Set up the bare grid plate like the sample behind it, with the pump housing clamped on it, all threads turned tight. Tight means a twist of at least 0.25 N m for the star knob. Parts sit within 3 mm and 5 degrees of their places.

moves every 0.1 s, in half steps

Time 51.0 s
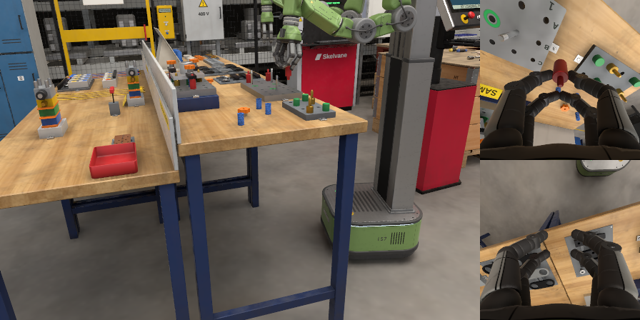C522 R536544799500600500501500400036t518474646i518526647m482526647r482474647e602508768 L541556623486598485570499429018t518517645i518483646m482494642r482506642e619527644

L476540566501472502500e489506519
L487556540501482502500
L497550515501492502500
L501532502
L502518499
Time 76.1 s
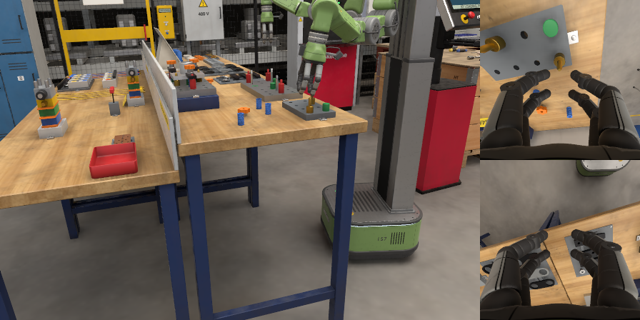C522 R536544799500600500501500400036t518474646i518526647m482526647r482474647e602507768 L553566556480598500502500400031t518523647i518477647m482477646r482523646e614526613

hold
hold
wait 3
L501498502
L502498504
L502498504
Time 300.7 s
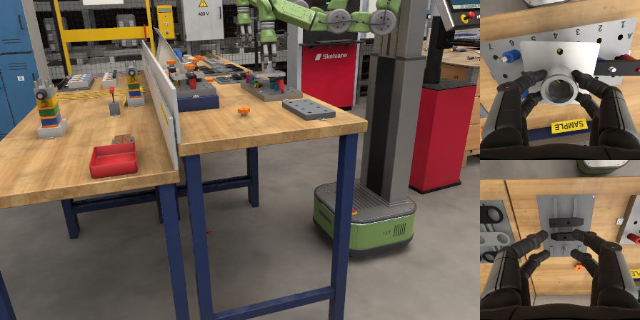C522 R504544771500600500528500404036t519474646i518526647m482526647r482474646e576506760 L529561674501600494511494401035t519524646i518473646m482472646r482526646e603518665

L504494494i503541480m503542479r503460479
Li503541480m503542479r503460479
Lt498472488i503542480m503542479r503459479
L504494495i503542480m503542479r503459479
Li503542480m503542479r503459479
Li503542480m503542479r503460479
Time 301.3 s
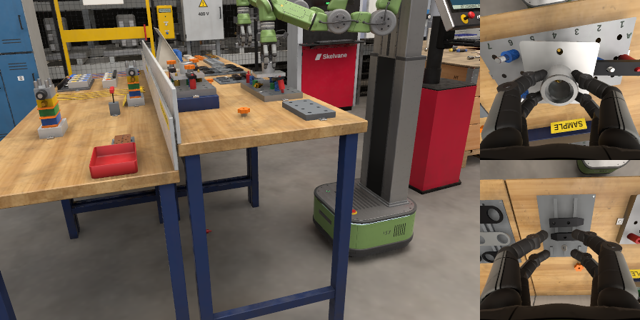C522 R504544771500600500528500404036t519474646i518526647m482526647r482474646e576506760 L529561673501600495511494401035t519524646i518473646m482472646r482526646e603518665

Li503541480m503542479r503460479
Lt498473488i503541480m503542479r503460479
Li503541480m503542479r503460479
Li503541480m503542479r503460479
Li503542480m503542479r503460479
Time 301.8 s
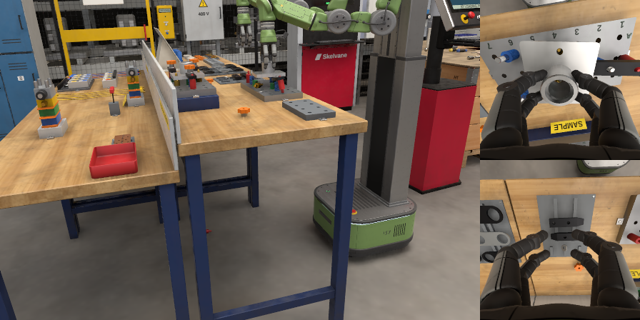C522 R504544771500600500528500404036t519474646i518526647m482526647r482474646e576506760 L529561673501600495511495401035t519524646i518473646m482472646r482526646e603518665

Lt498472488i503542480m503542479r503459479
Li503542480m503542479r503459479
Li503542480m503542479r503459479
Li503542480m503542479r503460479
Lt498473488i503541480m503542479r503460479
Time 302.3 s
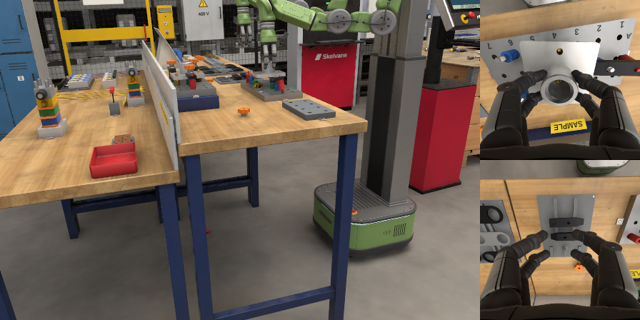C522 R504544771500600500528500404036t519474646i518526647m482526647r482474646e576506760 L529561673501600495511495401035t519524646i518473646m482472646r482526646e603518665

Li503541480m503542479r503460479
Li503541480m503542479r503460479
Li503542480m503542479r503459479
Lt498472488i503542479m503542478r503459478
L504490500i503542479m503542478r503459478
L504484503i503542480m503542479r503459479
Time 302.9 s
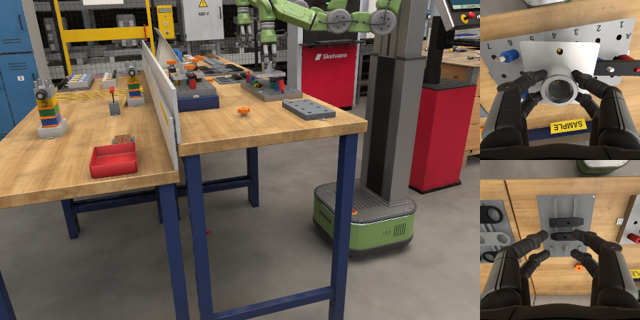C522 R504544771500600500528500404036t519474646i518526647m482526647r482474646e576506760 L530561673501600494511494401035t519524646i518473646m482472646r482526646e603518665

L504474503i503541480m503542479r503459479
L504460503i503541480m503542479r503460479
L503452501t498473488i503541480m503542479r503460479
L503450501i503541480m503542479r503460479
L506456490i503541480m503542479r503460479
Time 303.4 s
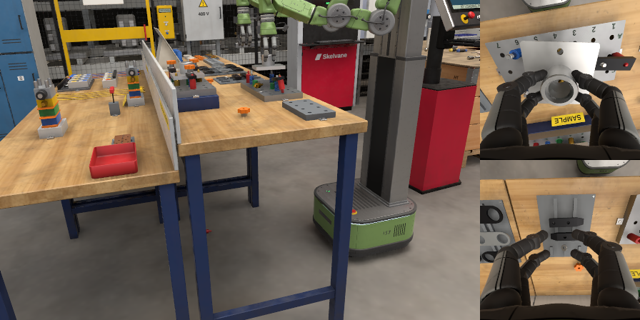C522 R504544771500600500528500404036t519474646i518526647m482526647r482474646e576506760 L529552674501600494511494401035t519524646i518473646m482472646r482526646e603512665

L511464478i503542480m503542479r503459479
Re496502500 L517478451500498500500i503542480m503542479r503459479e514480479
L526488424501494502500i503542480m503542479r503459479e521494467
L530492406503494501500i503542480m503542479r503459479e525506460
L533496402502494499500i503541480m503542479r503459479
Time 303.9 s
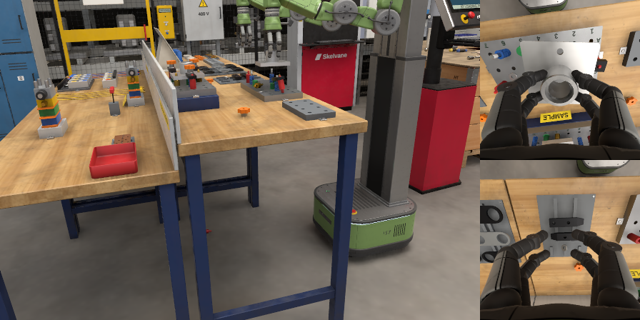C522 R504544771500600500528500404036t519474646i518526647m482526647r482474646e576506760 L534548659500600495514495401035t519524646i518473646m482472646r482526646e608509659

L531494403500494500500i503541480m503542479r503459479
R503498501 L532494405501494502500i503541480m503542479r503459479
L532494405501494502500i504541480m503542479r503459479
L532494405500494500500i504541480m503542479r503459479
L531496403500496500500i504541480m503542479r503459479
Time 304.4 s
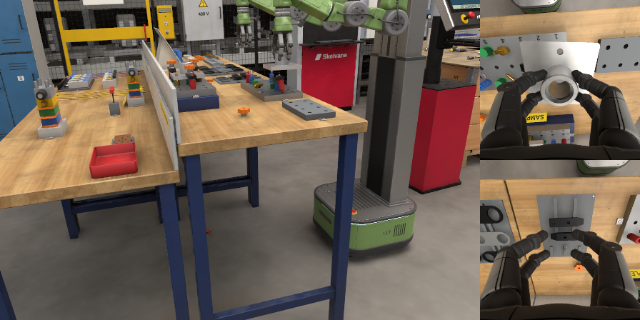C522 R504544771500600500528500404036t519474646i518526647m482526647r482474646e576506760 L542548633500600497519497402035t519524646i518473646m482472646r482526646e614511649

L530494404500496500500i504541480m503542479r503459479
L532496405500494500500i504541480m503542479r504459479
L532494405501494502500i504541480m504542479r504459479e501508463
L530500408501494502500i504541480m504542479r504459479e501510463
L528508414500496500500i504541480m504542479r504459479
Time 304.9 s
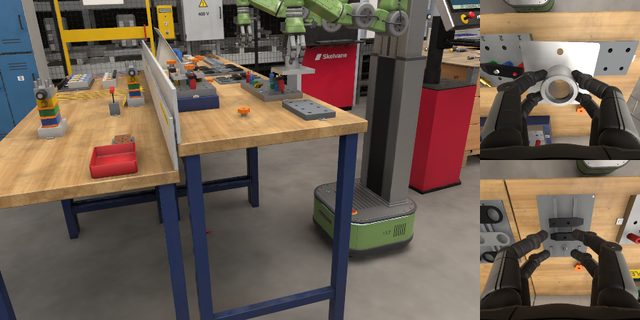C522 R504544771500600500528500404036t519474646i518526647m482526647r482474646e576506760 L549549608499600498524499403035t519524646i518473646m482472646r482526646e616513639

L526516424500498500500i504541480m504542479r504459479
L525526431500498500500i504541480m504542479r504459479
L523532434i504541480m504542479r504459479e502514474
L522536437i504541480m504542479r504459479e505510475
L520538438i504541480m504542479r504459479
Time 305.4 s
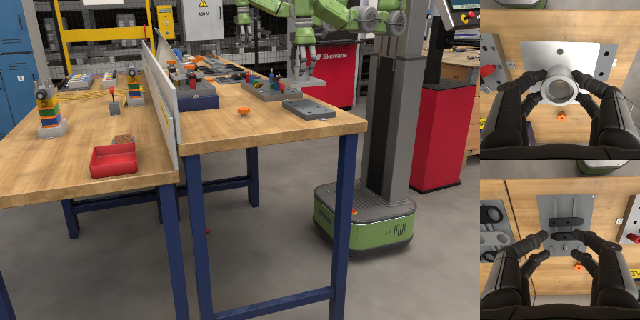C522 R504544771500600500528500404036t519474646i518526647m482526647r482474646e576506760 L555557588499600499525499403035t519524646i518473646m482472646r482526646e617517631

L520542443i504541480m504542479r504459479
L516536456i504541480m504542479r504459479
L510530475i504541480m504542479r504459479
L504522491i504541480m504542479r504459479
L504516498i504541480m504542479r504459479
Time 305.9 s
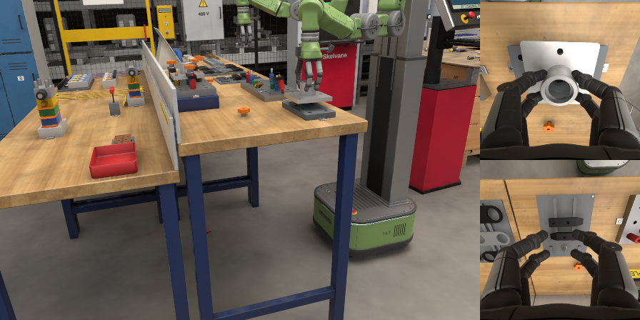C522 R504544771500600500528500404036t519474646i518526647m482526647r482474646e576506760 L558568578499600499525499403035t519524646i518473646m482472646r482526646e617523626

L504510503t498473489i504541480m504542479r504459479
L502504504i504541480m504542478r504459479
L501500502i504541480m504542479r504459479
Li504541480m504542478r504460479
L503494501i504541481m504542479r504460480
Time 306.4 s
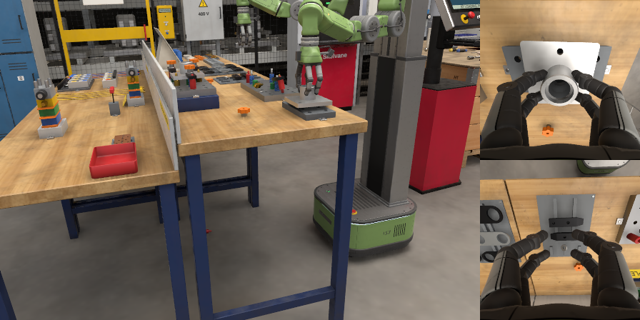C522 R504544771500600500528500404036t519474646i518526647m482526647r482474646e576506760 L558571578499600499525499403035t519524646i518473646m482472646r482526646e618524626

L504494503i504540481m504541479r504460480
Li504540481m504541479r504460480
Li504540481m504541479r504460480
Li504540481m504541479r504460480
Li504540481m504541479r504460480
Li504540481m504541479r504460480
Lt498474489i504540481m504541479r504460480
Li504540481m504541479r504461480
L502492504i504540481m504541479r504460480
Lt498473489i504540481m504541479r504460480
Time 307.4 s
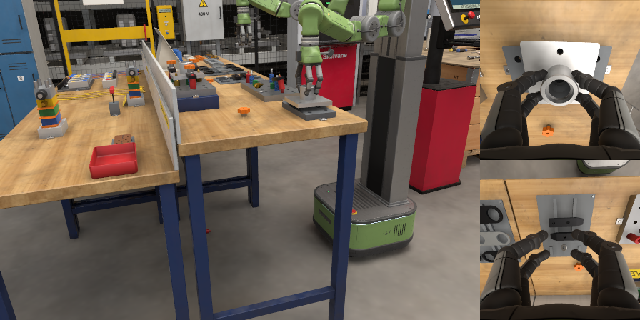C522 R504544771500600500528500404036t519474646i518526647m482526647r482474646e576506760 L558571578499600499525499403035t519524646i518473646m482472646r482526646e618524626

Li504540481m504542479r504460479
Li504540481m504541479r504460479
Li504540481m504541479r504460480
Li504540481m504541479r504460480
L504496503i504540481m504541479r504460480
L504498503501500502500i504540481m504541479r504460480
L503500501i504540481m504541479r504460480
L503502501i504540481m504541479r504460480
L503504501i504540481m504541479r504460480
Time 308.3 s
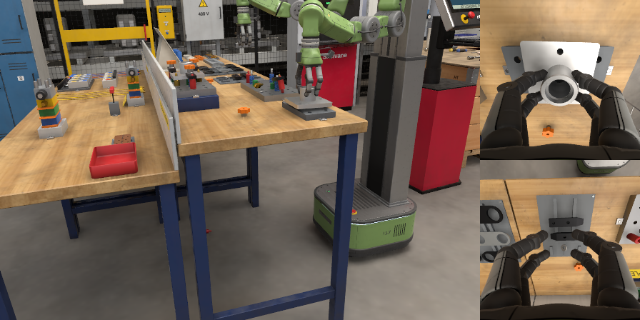C522 R504544771500600500528500404036t519474646i518526647m482526647r482474646e576506760 L558573578499600499525500403035t519524646i518473646m482472646r482526646e618525627

L502510504t499482494i503528490m503529489r503472489
L501508502t500496499i501507499m501507499r501493499
L503504501t500501500i500499500m500499500r500501500
L504498503t500501500i500499500m500499500
Lt499502500i500499500m500499500r500501500
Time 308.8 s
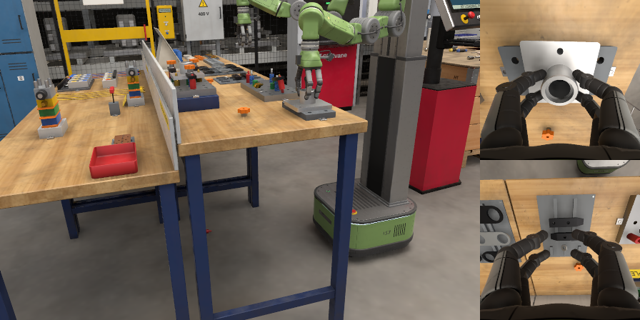C522 R504544771500600500528500404036t519474646i518526647m482526647r482474646e576506760 L558574578499600499525499403039t519526646i518471646m482470646r482529647e618526627

Lt499502500i500498500m500499500r500501500
Lt499508500i500493500m500494500r500505500
Lt500510500i500491500m500492500r500507500
Li500494500m500494500
L503496501t500502500i500498500m500499500r500503500
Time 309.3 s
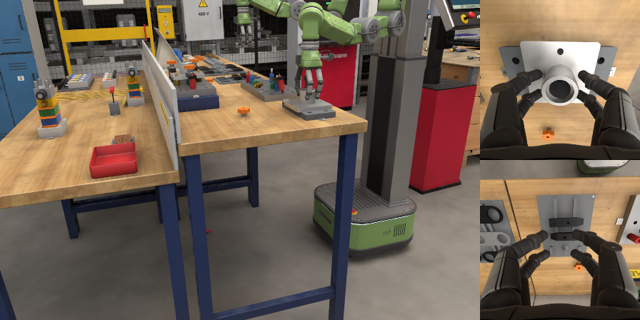C522 R504544771500600500528500404036t519474646i518526647m482526647r482474646e576506760 L558574578499600499525500403057t519537646i518464646m482463647r482535647e618526627

L503476501
L501452502500502500500t500498500i500502500m500502500r500498500
L500438509500510500500t500493500i500508500m500507500r500492500
L499438521500522500500t500490500i500510500m500511500r500495500
L494462541500544500500t500495500i500505500m500505500r500495500
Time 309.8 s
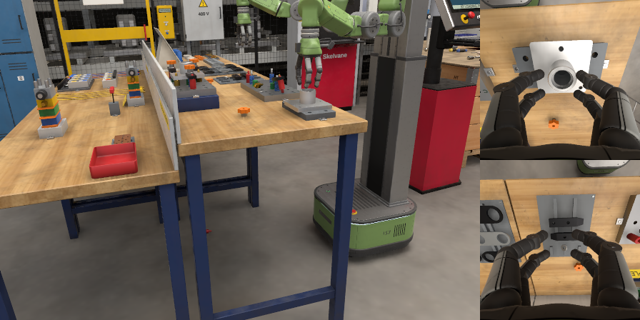C522 R504544771500600500528500404036t519474646i518526647m482526647r482474646e576506760 L558563580498600499517499402045t519530647i518469647m482469647r482531647e618520627

L488490560499566498500t500496500i500505500m500505500r500495500
L484504569501576497500t500494499i500509498m500508498r500490498
L482504570501578497500t500499500i500501500m500502500r500499500e496508527
L482506570500578500500t500500501i500499500r500500501e498502528
L480506571500578500500t500501501m500498501r500502501e498502528
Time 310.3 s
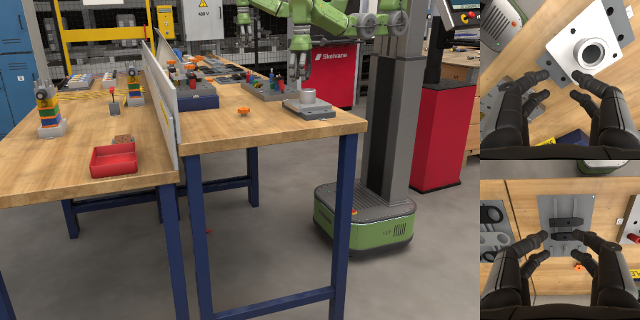C522 R504544771500600500528500404036t519474646i518526647m482526647r482474646e576506760 L553563598499600499452499412035t519526647i518475646m482475646r482526647e618522635

Re497502499 L480504571502578499500e496498527
L478506572502578499500e492504524
L477508570502574499500e489510523
L481516564500566500500e491512522
L488518542500544500500e496508513
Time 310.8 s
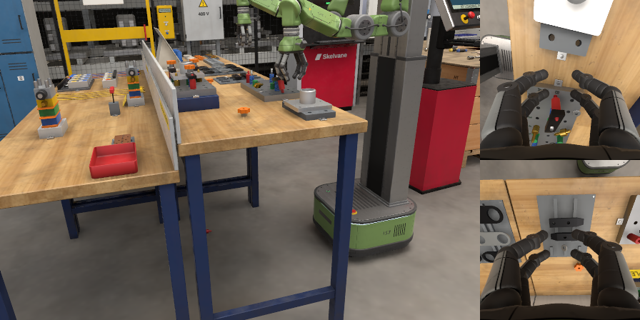C522 R504544771500600500528500404036t519474646i518526647m482526647r482474646e576507760 L547565616500600500407500463036t519526647i518474646m482474647r482526647e617524642

L496522518500520500500e498508505
L500520504
L503514501503502501500
L503506501
L502502499
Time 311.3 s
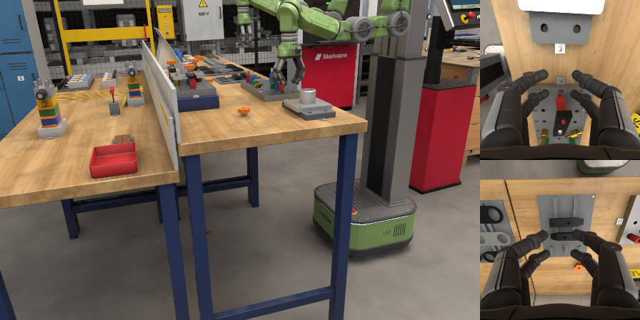C522 R504544771500600500528500404036t519474646i518526647m482526647r482474646e576507760 L546570619500600500404500472036t519526647i518474646m482474647r482526647e617526643

hold
L502500499
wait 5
L504500498
hold
hold
hold
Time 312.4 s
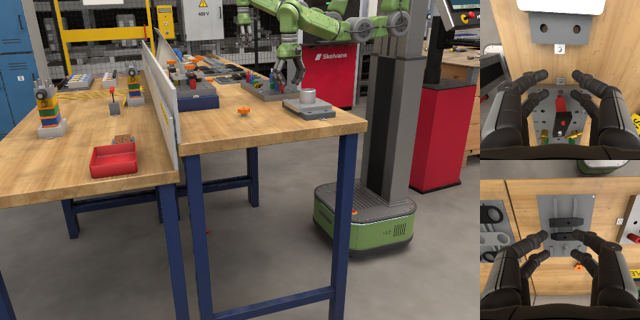C522 R504544771500600500528500404036t519474646i518526647m482526647r482474646e576507760 L546570619500600500404500472036t519526647i518474646m482474647r482526647e617526643

L497504508495500496500
L493510517493502490500
L491514522492502488500
L491514522492500488500
L492514524492500488500
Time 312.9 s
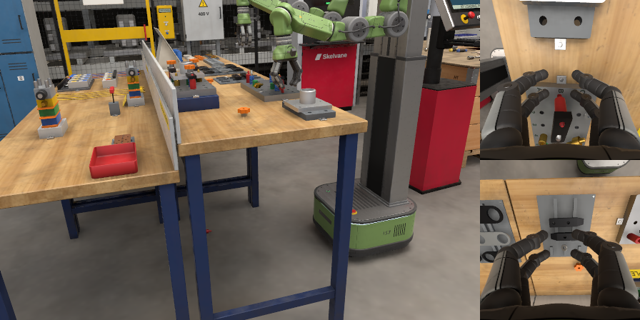C522 R504544771500600500528500404036t519474646i518526647m482526647r482474646e576507760 L544573623508600495404506472036t519526647i518474646m482474647r482526647e613525645

L492512524493500490500
L494508523495500494500
L496504522
L498504521
L497504520500500500500
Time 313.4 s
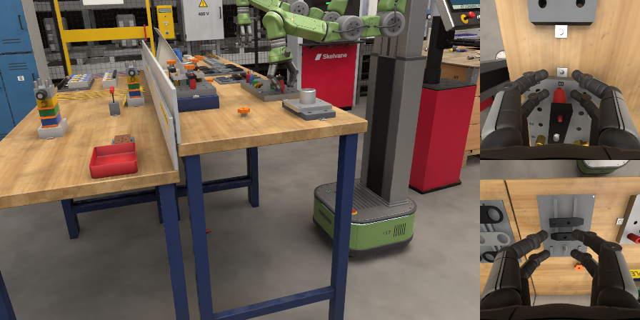C522 R504544771500600500528500404036t519474646i518526647m482526647r482474646e576507760 L542576629513599491405510472036t519526647i518474646m482474647r482526647e609524648

L499502512
hold
hold
Lt500496500i500502501m500503500r500497500
Lt500490500i500507501m500509500r500491500
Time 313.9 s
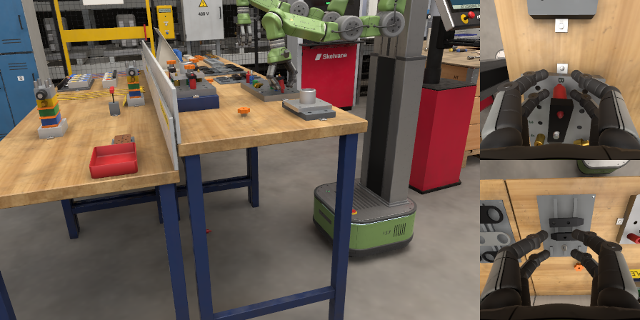C522 R504544771500600500528500404036t519474646i518526647m482526647r482474646e576507760 L541576631513599491405510472033t519523647i518474647m482475647r482525647e609524649

Lt500487500i500512500m500512500r500487500
Lt500494500i500513500m500512500r500488500
Lt500495500i500506500m500502500r500497500
Lt500498499i500501499m500503498r500496498
Lt500494498i500505497m500509496r500490496
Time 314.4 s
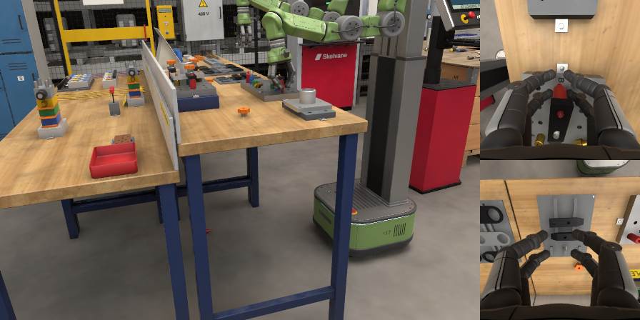C522 R504544771500600500528500404036t519474646i518526647m482526647r482474646e576507760 L541576631513599491405510472010t519512647i518486646m482482647r482518647e609524649

Lt500491496i500511495m500516494r500484494
Lt500488494i500517492m500522491r500477490
Lm500522491
Lt500496498i500506497m500518493r500481492
Lt500503502i500496502m500508498r500492498
Lt500504502i500495502m500507498r500493498
hold
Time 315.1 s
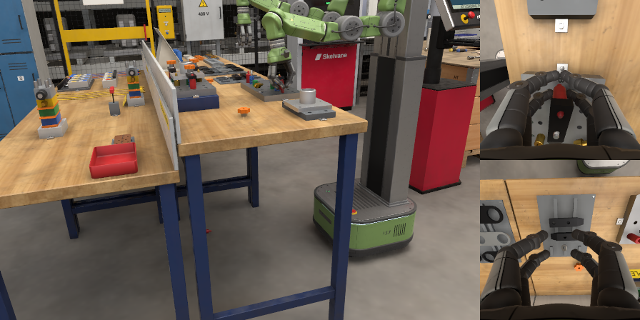C522 R504544771500600500528500404036t519474646i518526647m482526647r482474646e576507760 L541576631513599491405510472001t519508645i518491644m482482647r482517647e609524649

Lt500497498i500504498m500514495r500485494
Lt500491495i500513494m500521491r500478490
L503496501t500490495i500513494m500523490r500477490
L503496501501500502500t500496499i500507498m500518493r500481493
L503496501504500503500t500504501i500495502m500508497r500492497
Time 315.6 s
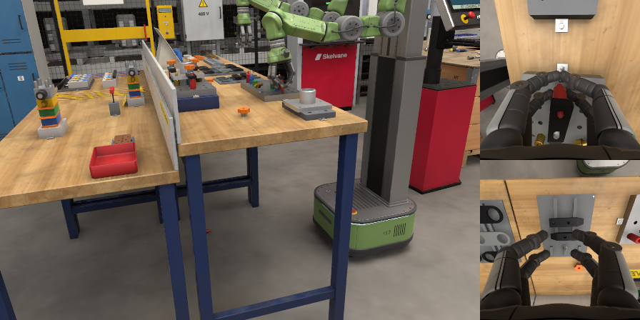C522 R504544771500600500528500404036t519474646i518526647m482526647r482474646e576507760 L541576631513599491405510472000t519506644i518494643m482483647r482517647e609524649

L503496501505500504500t500504502i500494502m500507498r500493498
L503496501503500505500t500503501
L503496501503500505500t500497498i500504498m500514495r500485494
L502498499505500504500t500491495i500513494m500521491r500478490
Lt500490496i500514494m500522491r500476490
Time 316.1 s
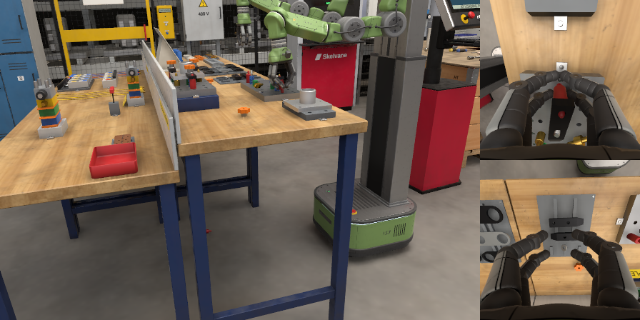C522 R504544771500600500528500404036t519474646i518526647m482526647r482474646e576507760 L541576631509599494404507472000t519506643i518493643m482483647r482518647e611526648

L504496500502500504500
L505496502503500505500t500500501i500501500m500513495r500486495
L503496501505500504500t500505502i500494502m500506498r500492497
L503496501505500504500r500492497
L503498501t500501500i500499501m500510497r500488496
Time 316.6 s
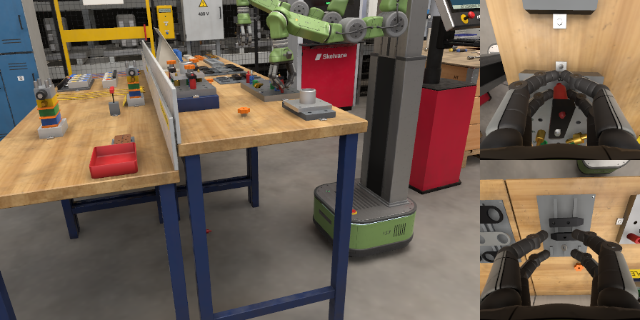C522 R504544771500600500528500404036t519474646i518526647m482526647r482474646e576507760 L541576631506600497404505472003t519509645i518490644m482483647r482518648e613526648

L503498501503500505500t500494497i500509496m500517493r500481492
L503498501503500505500t500490495i500514493m500522490r500476489
L503498501505500504500i500512494
L504498503505500504500t500497498i500505498m500517493r500480492
Lt500504502i500495502m500507498r500491497
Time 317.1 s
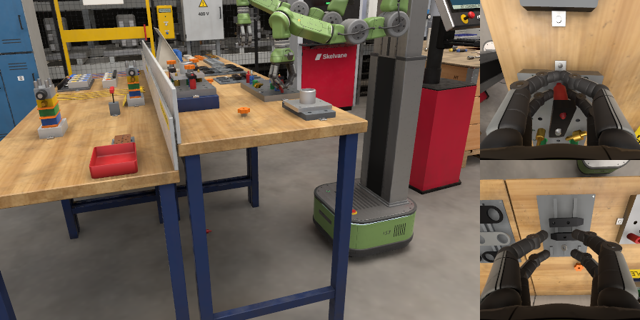C522 R504544771500600500528500404036t519474646i518526647m482526647r482474646e576507760 L541576631503600499404502473000t519506643i518494642m482484646r482518647e615528648

L503496501502500504500t500505502i500494503m500506499r500492498
L503496501505500504500i500495502m500506498r500491497
L504498503t500497498i500504498m500513495r500484494
L504498503502500504500t500490496i500513494m500521491r500477490
Lt500490496i500514494m500522491r500476489
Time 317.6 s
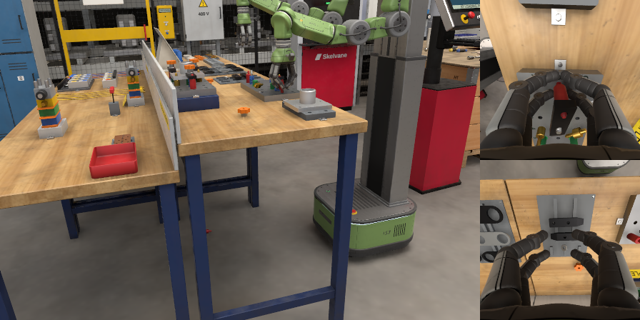C522 R504544771500600500528500404036t519474646i518526647m482526647r482474646e576507760 L542576631500600501404500472000t519506643i518493643m482484647r482518648e616529647

Li500510496m500521491
Lt500501500i500501500m500512496r500485494
Lt500505502i500494502m500505498r500491497
Li500494502
Lt500501500i500498501m500509497r500488496
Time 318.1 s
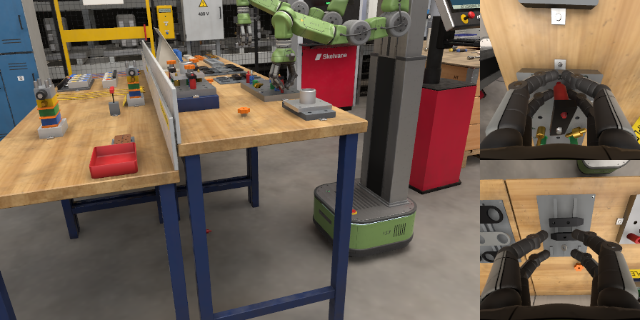C522 R504544771500600500528500404036t519474646i518526647m482526647r482474646e576507760 L542576631499600502404500472005t519510645i518489645m482483647r482519648e616529647

L503498501t500493497i500508496m500517493r500480492
Lt500490495i500514493m500522491r500475489
Lm500521491
Lt500497499i500506498m500517494r500480492
Lt500501501i500500501m500511496r500485495
Lt500505501i500496502m500507497r500489496
Lt500511502i500489503m500500499r500497498
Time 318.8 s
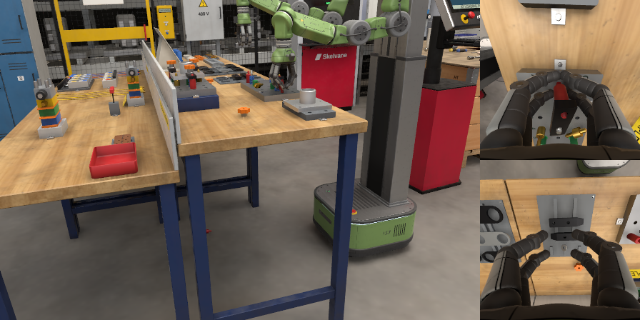C522 R504544771500600500528500404036t519474646i518526647m482526647r482474646e576507760 L542576631499600502404500472000t519508644i518492644m482484647r482518648e616529647

Lt500515502i500485503m500495500r500503499
Lm500495500r500503499
Lt500506501m500495500r500503499
Li500498500m500498500
hold
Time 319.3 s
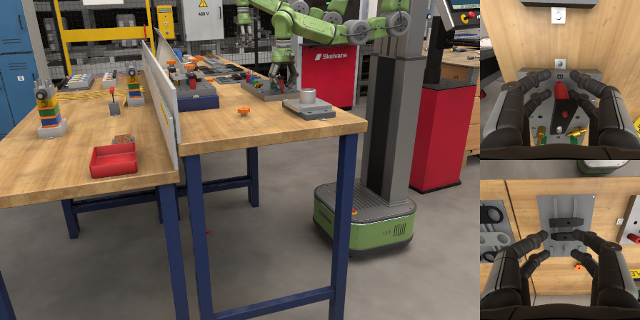C522 R504544771500600500528500404036t519474646i518526647m482526647r482474646e576507760 L542576631499600502404500473028t519523647i518478646m482478646r482523646e616529647

Lr500499500
Lt500499500r500499500
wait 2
L504500491
L509500482
L509502478
L507504478
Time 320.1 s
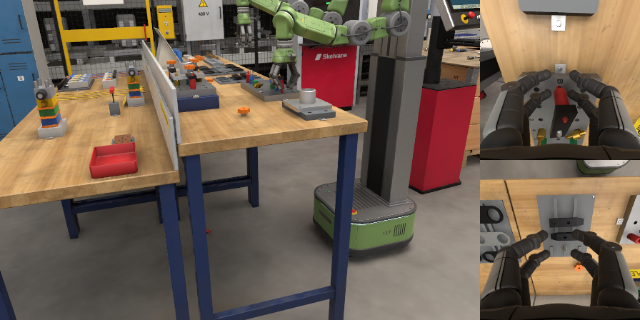C522 R504544771500600500528500404036t519474646i518526647m482526647r482474646e576507760 L542577628499600502404500472027t519522646i518478646m482478646r482522646e617529646

L506506481
L505506484497500499500
L504504491
hold
hold
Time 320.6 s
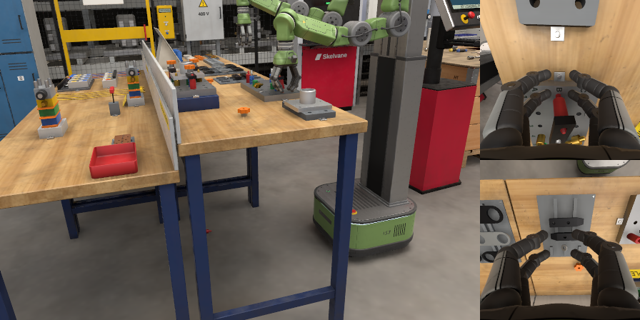C522 R504544771500600500528500404036t519474646i518526647m482526647r482474646e576507760 L543578625500600501404500473027t519522646i518478646m482478646r482522646e617530646

Lt500497500i500502500m500502500r500498500
Lt500495500i500504500m500504500r500496500
Lt500495500i500504500m500504500r500496500
Lt500495500i500504500m500504500r500496500
Li500504500m500504500r500496500
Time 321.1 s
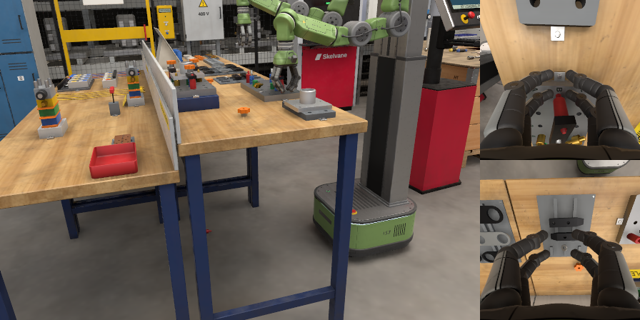C522 R504544771500600500528500404036t519474646i518526647m482526647r482474646e576507760 L543578625500600501404500473016t519515646i518483646m482482646r482517646e617530646

Lt500498499i500503499m500503499r500497499
Lt500490496i500514495m500514495r500486495
Lt500499500i500501500m500501500r500499500
Lt500495498i500508497m500508497r500492497
Lt500505503i500495503m500495503r500505503
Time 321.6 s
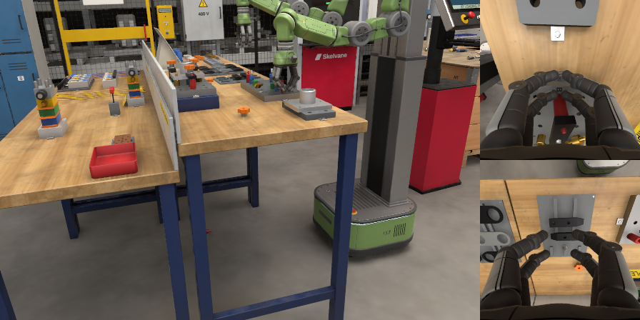C522 R504544771500600500528500404036t519474646i518526647m482526647r482474646e576507760 L543578625500600501404500473002t519509644i518491644m482491644r482509644e617530646

Lt500504502r500504502
hold
hold
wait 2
L501500502
L500500504
